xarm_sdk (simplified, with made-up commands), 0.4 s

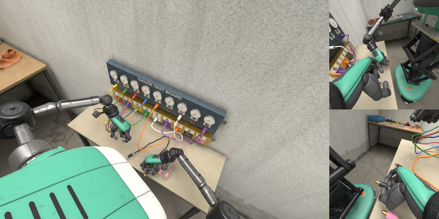R 304 65 28, -47 -3 -88, -7 100 0, 3, tips 19 34 105, 18 60 107, 7 45 63, -10 43 56, -22 42 51. L 318 246 188, -43 -9 -90, -22 98 1, 15, tips 17 -26 106, 17 -68 107, 6 -43 74, -10 -40 66, -22 -39 60. Base. Camera 46 -104 967, 58 26 -77, 50 -86 8
right.set_servo_cartesian([303.5, 64.8, 28.2, 179.9, -28.4, -176.1])
right.set_gripper_position(24)
right.move_thumb(18.5, 34.5, 104.7)
right.move_index(18.4, 59.7, 106.7)
right.move_middle(6.7, 44.7, 62.5)
right.move_ring(-10.1, 43.1, 56.2)
right.move_little(-22.1, 42.1, 51.2)
left.set_servo_cartesian([318.4, 246.3, 187.9, 179.4, -25.7, -167.3])
left.set_gripper_position(131)
left.move_thumb(17.5, -25.7, 106.5)
left.move_index(17.2, -67.8, 107.3)
left.move_middle(6.2, -43.2, 73.8)
left.move_ring(-9.9, -40.1, 65.8)
left.move_little(-21.5, -39.3, 59.6)
base.move(0.0, 0.0, 0.0)

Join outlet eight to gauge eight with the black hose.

right.set_servo_cartesian([303.8, 64.5, 28.2, 179.9, -28.4, -176.1])
right.set_gripper_position(0)
right.move_thumb(19.7, 42.7, 100.8)
right.move_index(20.1, 50.8, 101.8)
right.move_middle(6.7, 44.7, 62.4)
right.move_ring(-10.2, 43.4, 56.1)
right.move_little(-21.7, 42.1, 51.3)
left.set_servo_cartesian([330.4, 240.5, 117.7, 179.1, -15.6, -183.6])
left.move_thumb(17.6, -25.6, 106.5)
left.move_index(17.1, -67.6, 107.3)
left.move_middle(6.1, -43.1, 73.3)
left.move_ring(-9.9, -40.7, 65.8)
left.move_little(-21.0, -39.4, 59.1)
base.move(0.2, 0.0, 0.0)
